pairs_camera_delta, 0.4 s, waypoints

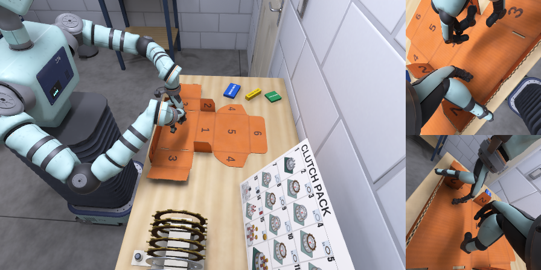R -94 -34 906, 5 61 79, 52 -69 50, 21, tips 14 16 91, 14 63 91, 5 36 62. L -147 -97 990, -57 42 70, -79 -50 -35, 81, tips 13 8 104, 17 -89 104, 3 -90 105. Base. Camera 745, -1 -64 -77

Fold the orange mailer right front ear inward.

R: position x=-14 y=+1 z=-25 rotation rx=+1.0 ry=+4.5 rz=+4.4 grip=+1 thumb thumb_x=+0 thumb_y=+0 thumb_z=+0 index index_x=+0 index_y=+0 index_z=+0 | L: position x=-3 y=+4 z=+9 rotation rx=+0.0 ry=+0.3 rz=+0.4 grip=-9 thumb thumb_x=+1 thumb_y=-5 thumb_z=+1 index index_x=+0 index_y=+0 index_z=+0 middle middle_x=+0 middle_y=+0 middle_z=+0 | base forward=+0 left=+0 turn_left=+0.0
